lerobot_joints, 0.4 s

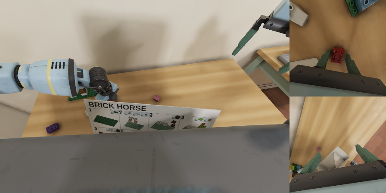R joints 134 68 -79 117 -71 110 -87, 400 -340 352, 0 0 -100, -65 -76 0, 110. L joints 113 36 -114 106 -101 65 -49, 455 165 21, 0 -1 -100, 85 -53 0, 50. Torso joints 402. Base. Head -3 60. Camera 182 -3 549, 50 -3 -87, -5 -100 0
{"right_j1.pos": 134.3, "right_j2.pos": 68.4, "right_j3.pos": -79.1, "right_j4.pos": 117.5, "right_j5.pos": -71.2, "right_j6.pos": 110.2, "right_j7.pos": -86.7, "right_grip.pos": 100, "left_j1.pos": 112.9, "left_j2.pos": 35.9, "left_j3.pos": -113.9, "left_j4.pos": 106.3, "left_j5.pos": -101.2, "left_j6.pos": 65.3, "left_j7.pos": -48.7, "left_grip.pos": 45, "t1.pos": 402.1, "forward.pos": 0.0, "left.pos": 0.0, "turn_left.pos": 0.0, "pan.pos": -3.0, "tilt.pos": 60.3}

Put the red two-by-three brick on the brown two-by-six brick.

{"right_j1.pos": 134.3, "right_j2.pos": 68.4, "right_j3.pos": -79.1, "right_j4.pos": 117.5, "right_j5.pos": -71.2, "right_j6.pos": 110.2, "right_j7.pos": -86.7, "right_grip.pos": 100, "left_j1.pos": 112.9, "left_j2.pos": 36.0, "left_j3.pos": -113.9, "left_j4.pos": 106.3, "left_j5.pos": -101.2, "left_j6.pos": 65.4, "left_j7.pos": -48.7, "left_grip.pos": 0, "t1.pos": 402.1, "forward.pos": -0.1, "left.pos": 0.1, "turn_left.pos": 0.0, "pan.pos": -3.0, "tilt.pos": 60.3}
